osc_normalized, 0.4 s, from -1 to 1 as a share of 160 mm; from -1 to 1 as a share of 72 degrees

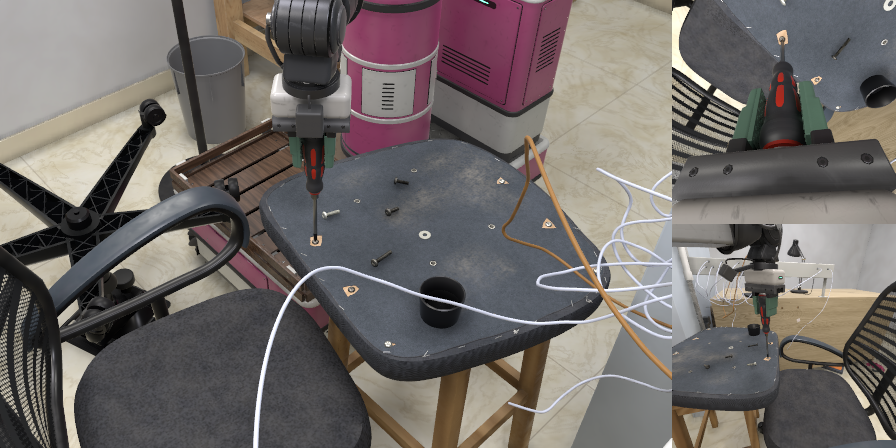R 547 455 826, 0 0 -100, -71 70 0, 30. Camera 1015 1031 1399, -48 -55 -69, -75 67 -1

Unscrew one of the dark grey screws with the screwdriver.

[-0.002, -0.004, -0.029, 0.000, 0.000, 0.192, 1.00]
